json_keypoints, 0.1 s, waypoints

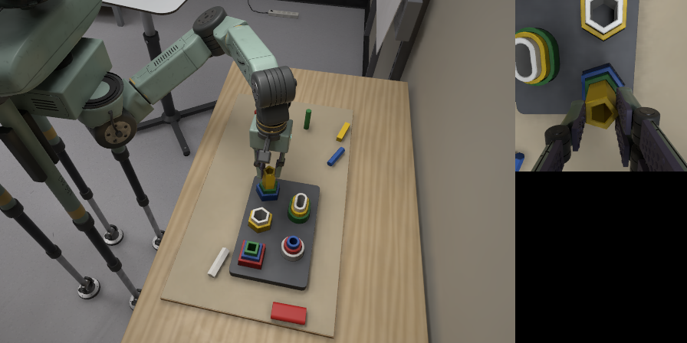R 659 -71 129, 0 0 -100, -100 4 0, 27. Base. Camera 724 -618 820, -10 61 -79, 98 17 0
{"arm": {"points": [658.3, -71.4, 248.9, 682.2, -71.8, 129.0, 635.1, -69.9, 128.9]}, "base": [0.0, 0.0, 0.000]}

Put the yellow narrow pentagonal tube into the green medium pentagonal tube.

{"arm": {"points": [659.0, -70.7, 241.0, 677.4, -71.5, 121.0, 639.9, -70.3, 121.1]}, "base": [0.6, -0.5, 0.000]}
